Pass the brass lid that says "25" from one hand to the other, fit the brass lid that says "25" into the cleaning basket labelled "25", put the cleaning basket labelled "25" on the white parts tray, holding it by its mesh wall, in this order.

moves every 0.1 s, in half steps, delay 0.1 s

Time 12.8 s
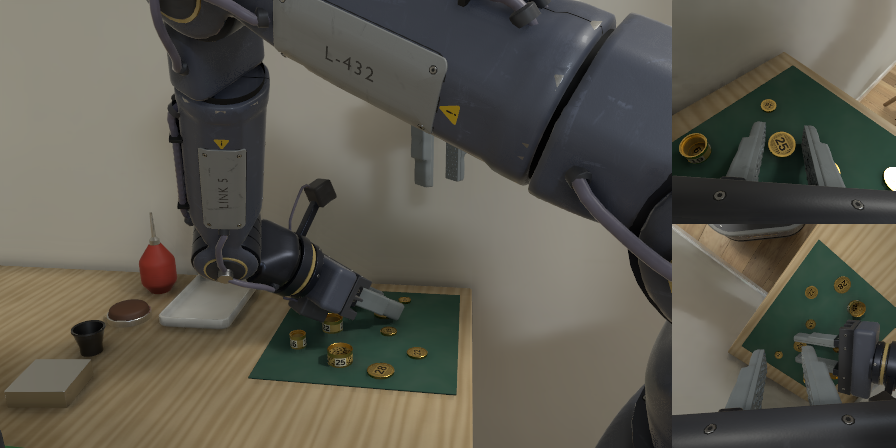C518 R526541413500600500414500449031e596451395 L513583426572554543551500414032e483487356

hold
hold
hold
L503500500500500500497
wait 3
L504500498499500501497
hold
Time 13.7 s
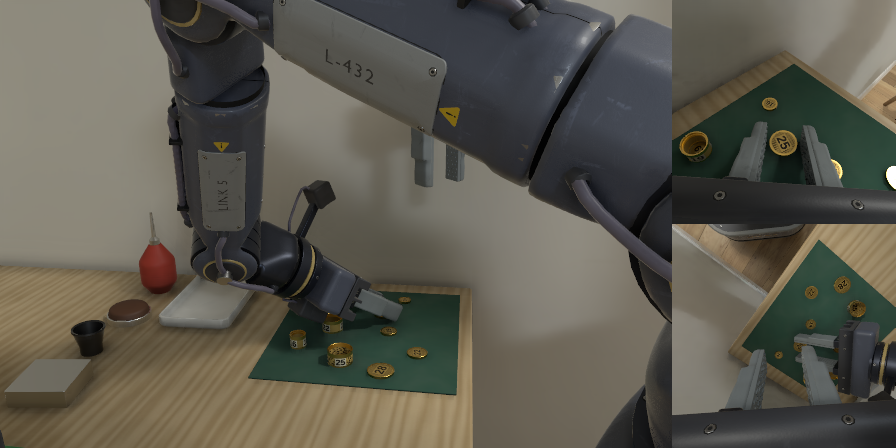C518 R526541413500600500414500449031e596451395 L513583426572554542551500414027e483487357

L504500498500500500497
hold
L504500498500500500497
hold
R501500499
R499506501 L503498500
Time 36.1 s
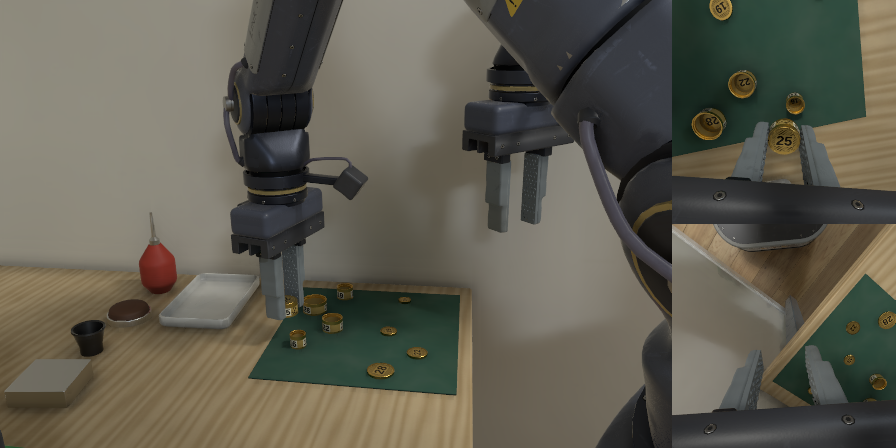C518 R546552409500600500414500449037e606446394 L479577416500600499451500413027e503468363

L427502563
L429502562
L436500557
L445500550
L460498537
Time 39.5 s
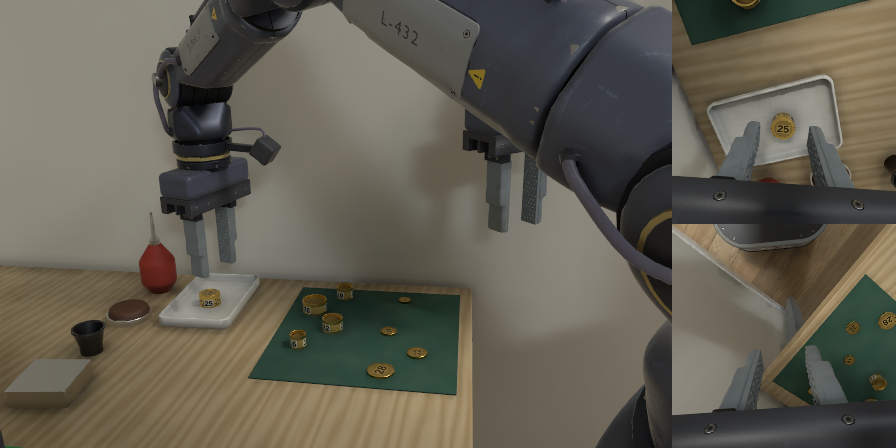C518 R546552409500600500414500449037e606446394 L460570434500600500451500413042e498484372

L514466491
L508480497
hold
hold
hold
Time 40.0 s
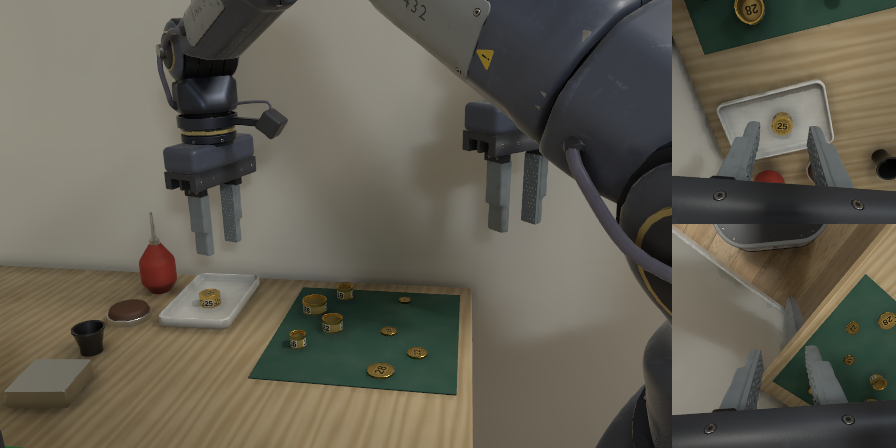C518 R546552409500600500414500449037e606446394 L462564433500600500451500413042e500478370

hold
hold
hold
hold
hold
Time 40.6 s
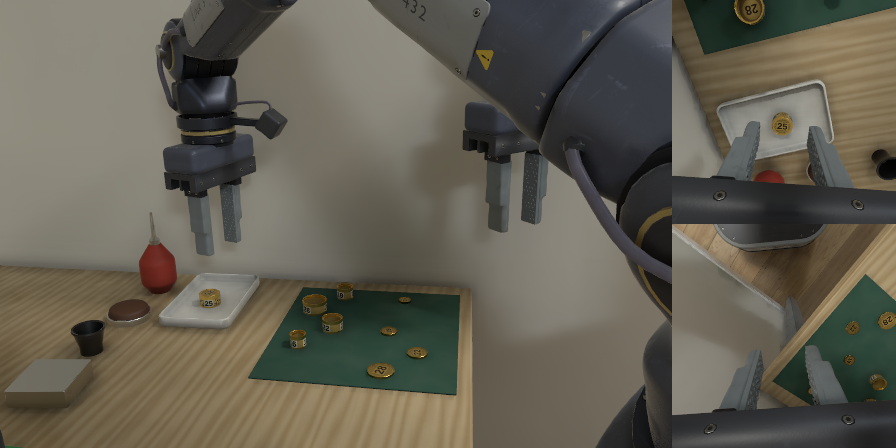C518 R546552409500600500414500449037e606446394 L462564433500600500451500413042e500478370

done
